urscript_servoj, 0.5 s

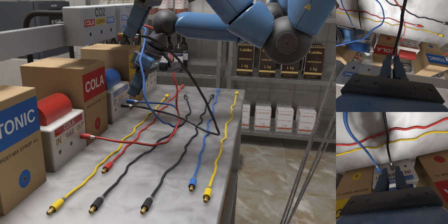R joints -24 23 72 -8 -71 26, 628 1 89, 43 5 -90, 0 100 5, 21. L joints -3 16 122 -1 -111 2, 556 198 287, 45 0 -89, 0 100 0, 12. Torso joints 753. Base. Camera 263 974 364, 24 -92 -31, -97 -26 0
servoj([-0.4259, 0.4068, 1.2572, -0.1408, -1.2429, 0.4492]) # right
rq_move(198) # right
servoj([-0.0483, 0.2750, 2.1251, -0.0222, -1.9342, 0.0331]) # left
rq_move(222) # left
set_torso([0.753])
set_base([0.000, 0.000, 0.0000])

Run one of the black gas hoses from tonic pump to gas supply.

servoj([-0.4768, 0.2942, 1.7457, -0.1554, -1.6259, 0.4462]) # right
servoj([-0.1175, 0.3281, 2.0759, -0.0531, -1.9484, 0.0857]) # left
rq_move(255) # left
